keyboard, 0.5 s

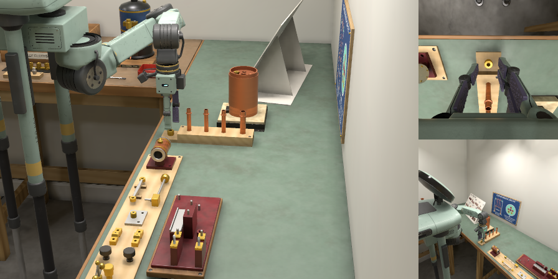R -121 724 1651, 0 100 0, 14 0 99, 40. Camera 783, 0 43 90, 100 1 0

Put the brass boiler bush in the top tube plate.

> d1 f13 x8
